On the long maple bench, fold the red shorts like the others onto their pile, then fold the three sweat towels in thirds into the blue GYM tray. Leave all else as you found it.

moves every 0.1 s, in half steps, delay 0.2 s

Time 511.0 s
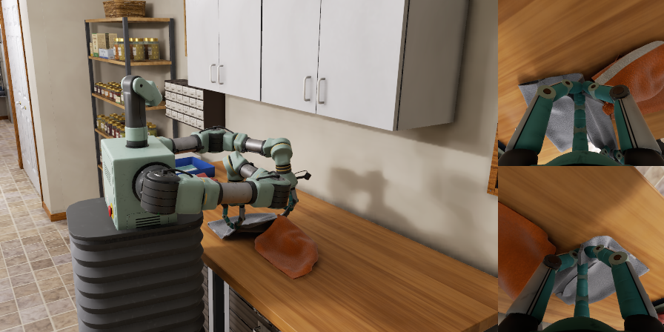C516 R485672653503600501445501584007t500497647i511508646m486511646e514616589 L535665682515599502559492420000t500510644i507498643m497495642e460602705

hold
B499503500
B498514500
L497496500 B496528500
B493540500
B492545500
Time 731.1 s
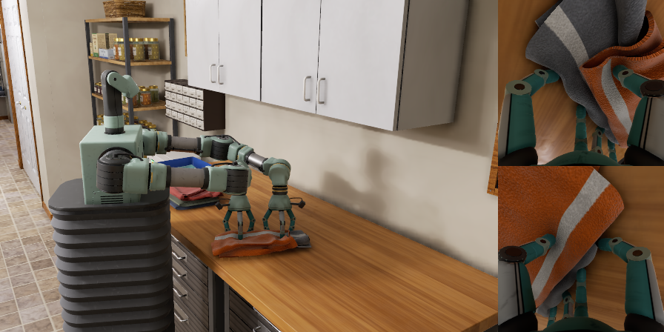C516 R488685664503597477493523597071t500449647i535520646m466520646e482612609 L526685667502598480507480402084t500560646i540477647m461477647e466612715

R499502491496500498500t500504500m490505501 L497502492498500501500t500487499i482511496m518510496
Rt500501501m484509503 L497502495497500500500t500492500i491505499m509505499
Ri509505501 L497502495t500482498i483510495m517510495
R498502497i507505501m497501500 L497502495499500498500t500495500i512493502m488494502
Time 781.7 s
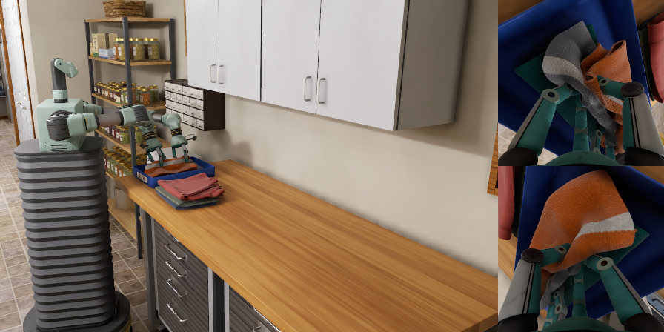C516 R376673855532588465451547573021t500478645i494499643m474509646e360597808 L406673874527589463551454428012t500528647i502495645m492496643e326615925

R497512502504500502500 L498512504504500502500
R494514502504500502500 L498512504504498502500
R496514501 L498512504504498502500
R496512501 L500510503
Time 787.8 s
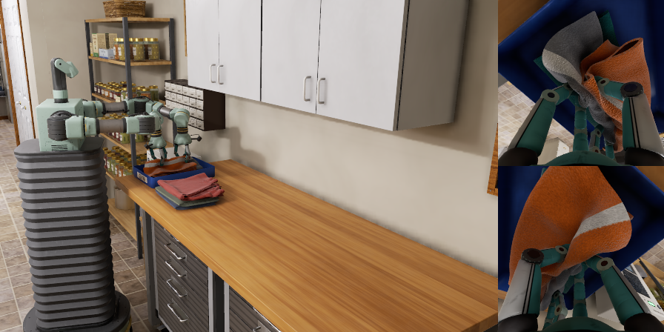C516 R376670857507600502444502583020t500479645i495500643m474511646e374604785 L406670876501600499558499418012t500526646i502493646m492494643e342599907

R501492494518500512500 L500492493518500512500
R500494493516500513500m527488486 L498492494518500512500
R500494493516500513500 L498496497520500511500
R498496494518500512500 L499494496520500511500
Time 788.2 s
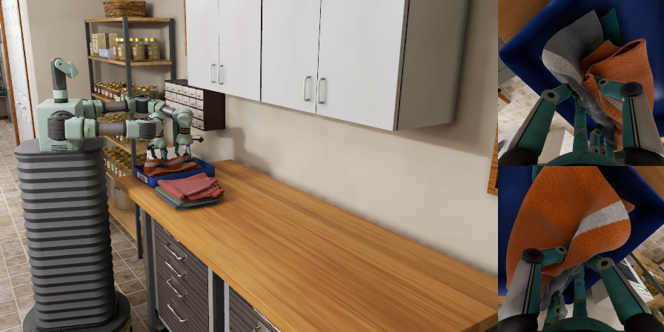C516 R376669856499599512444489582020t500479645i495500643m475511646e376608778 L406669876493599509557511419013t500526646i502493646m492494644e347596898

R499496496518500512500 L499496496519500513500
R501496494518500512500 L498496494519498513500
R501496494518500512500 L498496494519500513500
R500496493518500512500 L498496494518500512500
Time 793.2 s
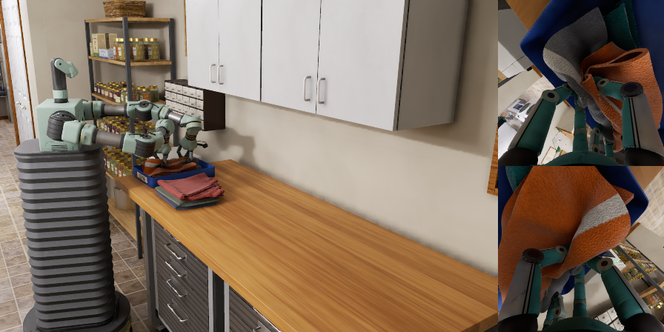C516 R377668855478588542451453573020t500479644i495500644m475511646e377622761 L407668874472588538551547428013t500525645i502492647m492493644e356600867

R503508493498500497500 L493510493499500498500
R501510492498500497500 L494510492499500498500
R503510491496500498500 L496510491498500497500
R503510491496502498500 L497510492496500498500
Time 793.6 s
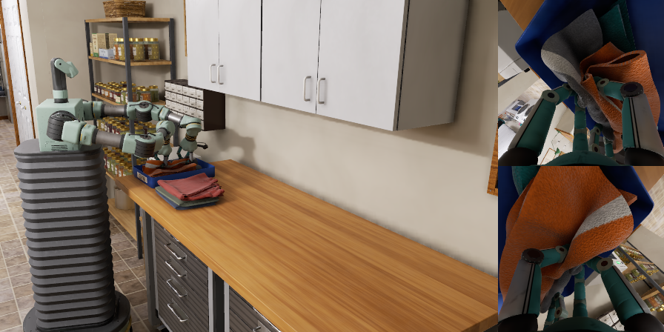C516 R378670854478589541450454574020t500479644i495500644m475511646e377623761 L408670873473589538552546428013t500525645i502493646m492493644e356601867

R503510491496502498500 L497512495496500498500
R501512492495500496500 L497512495496500498500
R501512494495500496500 L495510493495500496500
R499510496495500496500 L497510495
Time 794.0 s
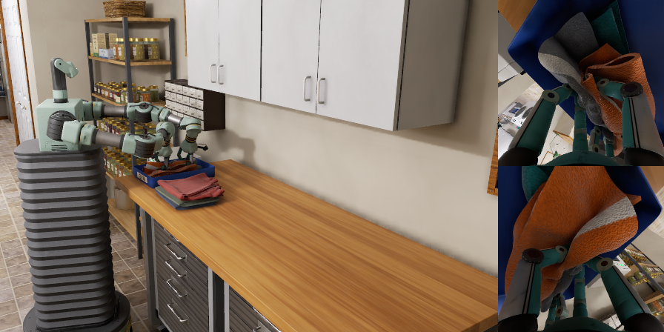C516 R379672852480590539450456575020t500479644i494500643m475511646e377623760 L408672872475590536552544427013t500525645i502493646m492493644e356603867

R498510497 L496508498496500498500
hold
R499504498 L494504499499500498500
hold
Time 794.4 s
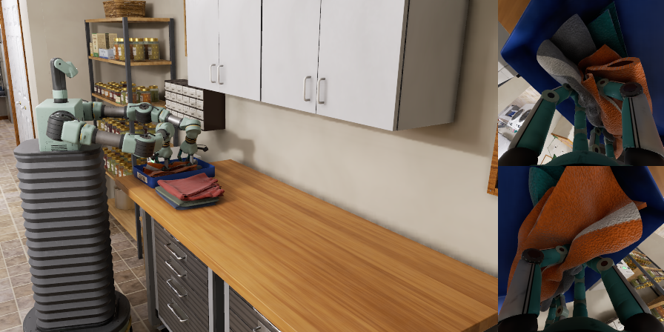C516 R379674851482592536449460576020t500479644i494500643m475511646e377622761 L409674871476591533553541426012t500525646i502493646m492494644e356603868

hold
hold
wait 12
R496498498496498505500t500514494i485488485m524489488 L493498500t500483493i481515483m516511489
R494494499493496507500t500497500i509501500m508499497 L491494501500502500500t500499498i503502496m496500499
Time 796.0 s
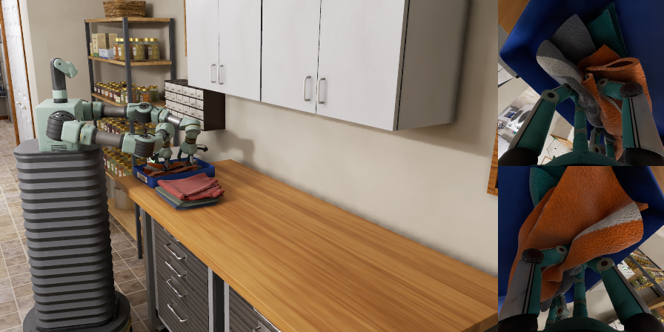C516 R380674851483592536449460576020t500479644i494500643m475511646e377623761 L409674871477592533553540425012t500525646i502493646m492494644e355603869

R494494502493496507500t500475503i541520505m486511501 L491492501499502498500t500521501i528487502m471485504
R493494505495498503500t500466502i552526504m477516501 L492494503t500530501i541480502m462481504
R493496505496500501500t500466500i552527501m473515500 L491494504496500498500t500531500i547482501m458479501
R493494505496500498500t500473498m482510499 L489496505496500498500t500527499i537485497m474486498
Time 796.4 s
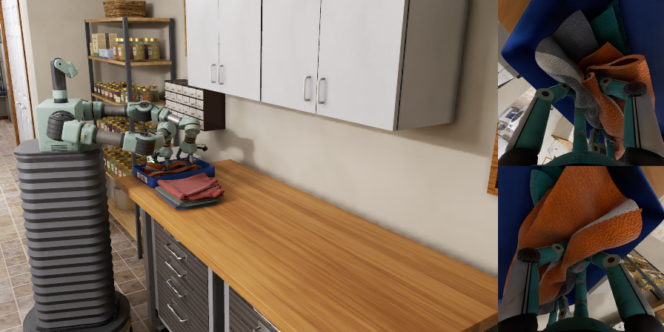C516 R379674852479592533449461576037t500468646i511508646m471517646e377621763 L408673871478592533553540425033t500533646i511487646m480487646e355602871

R493496505t500480498i512507498m494504499 L489496505496500498500t500522499i516494498m490494499
R493496505497500500500t500485499i502501500m500501500 L489498505t500517499i503498500m500499500
R495498506497500500500i498499500m501499500 L491496504497500500500t500513499i497501501m503501501
R495498506496500498500t500495499i498499500m501499500 L491498504t500509499
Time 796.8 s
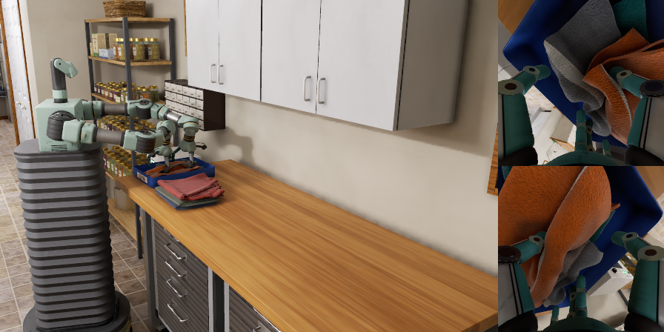C516 R378673853480593531448463577102t500439645i551529646m450529646e377619765 L407672873479593531553537424102t500559646i552471646m449470646e354600876

R493498505t500498500 L491498504497500500500t500506500m501501500
R493496505499500498500t500501500 L490498507499500498500t500503500
R492496506499500498500t500503501 L490498507499500498500t500500501
R491496509499500498500t500505501 L490498507499500498500t500498501
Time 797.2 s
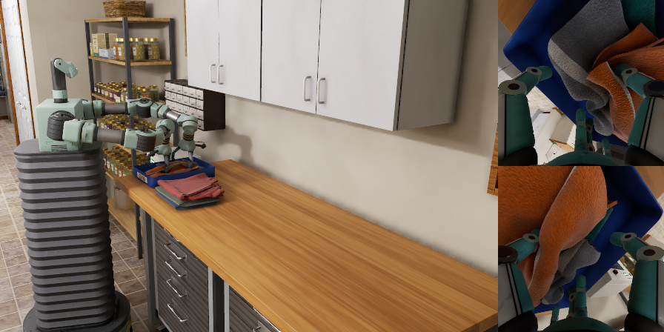C516 R378672854481594528448466578103t500434645i549528646m451528646e377618768 L407672874480594529554535423102t500565645i549472647m451472647e354598879

R491496509499500498500t500507501 L490498507t500496501
R491496509499500498500t500508501 L489498508497500500500t500494501
R491496509497500500500t500508501 L489498508t500493501
R491498509497500500500t500506501 L488498511499500498500t500493501
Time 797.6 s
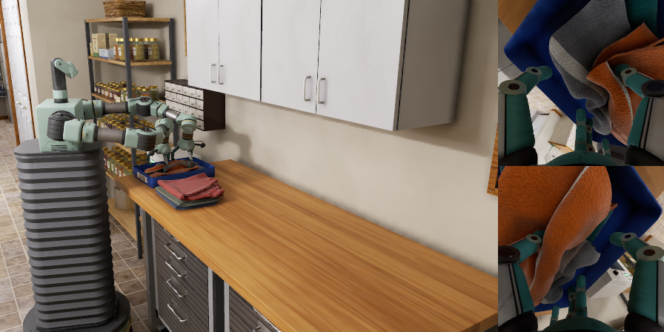C516 R377672855482595527447468579101t500438646i549528646m451528646e377617769 L406672874482594527554533423102t500564646i549472647m451472647e352597883

R493498507497500500500t500505501 L490498510499498498500t500494500
R492498506498500497500 L490498510499498498500t500495500
R492496506498500497500 L490496507497500500500t500496500
R492496506 L490496507t500497500
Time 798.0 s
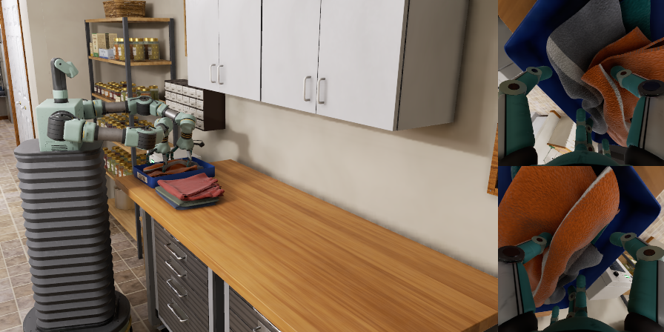C516 R376672857482595525447469579096t500445647i549528646m451528646e376616772 L405671876483595525555531422097t500557647i549472647m451472647e351596887

R493496507499500498500 L492496506499500498500
R493496507497500500500 L490498507498500497500
R493496507496500498500t500500499 L492498506
R491496509 L492498506496500498500
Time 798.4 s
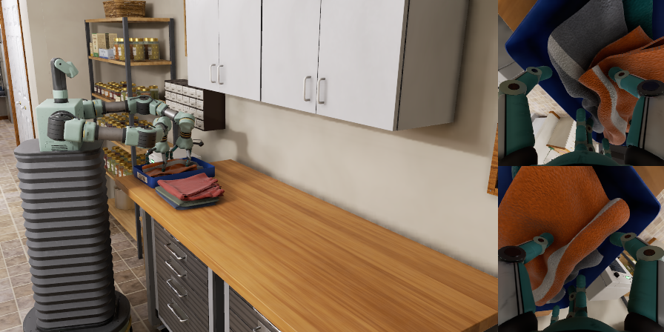C516 R375672858484596524447471580096t500445647i549528646m451528646e376616774 L404671878484596524555529422095t500555647i549472647m451472647e350596890

R493498505498500497500
R496500501 L494498502t500500499
R496500501499500498500t500499500 L494500499499500498500
R496500501497500500500 L496500498498500497500t500501500
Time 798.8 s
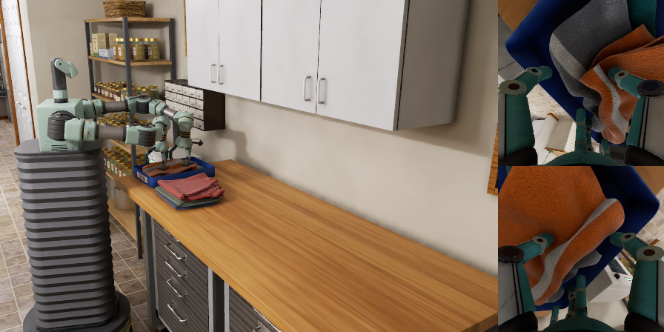C516 R374671859485597522446474580096t500445646i549528646m451528646e375614776 L403671879485596522555526421095t500555647i549472647m451472647e349596894

R497498500
R496498498499500498500 L497498500
R498498497
Lt500501500
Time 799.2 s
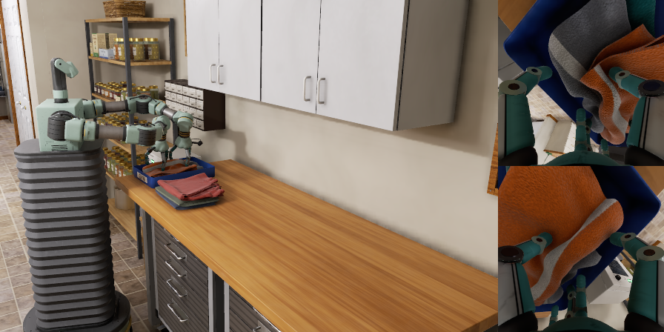C516 R374672860486597520446475581097t500444646i549528646m451528646e375614778 L403672879486597521556525421096t500555646i549472647m451472647e348596895

hold
R499496498 L496496498
R497488500499500498500 L497490500497500500500
R496480498496500498500 L498480501496500498500
R494468499495500496500 L498468504493500497500
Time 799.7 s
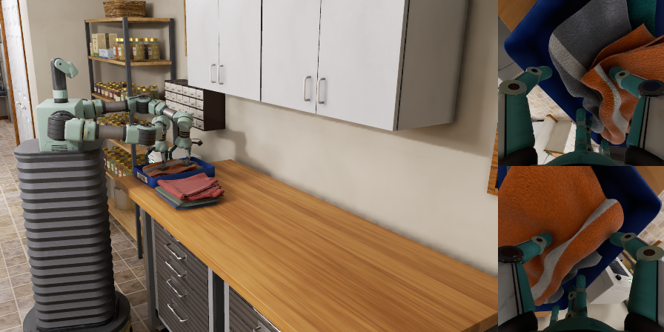C516 R374672860486597520446476581097t500444646i549528646m451528646e375614778 L403672879486597521556525421096t500556646i549472647m451472647e348596895

R493462500492500496500 L496462505491500494500
R491460504490500492500 L495460506488500494500
R489462505486500490500 L494462509486500490500
R487464506485500489500 L491464511484500491500
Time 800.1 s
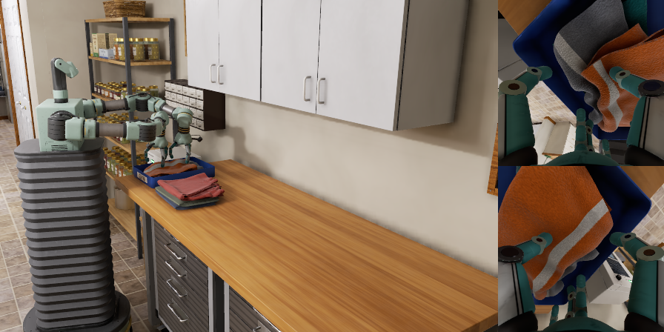C516 R373666860489598516446480582097t500444646i549528646m451528646e375609779 L403666880489598516556519420096t500556646i549472647m451472647e346593898

R487466506483500490500 L490466514483500490500
R487468509483500490500 L491466516483500490500
R485468510482500488500 L490468517484500487500
R484470511482500488500 L488470518484500487500
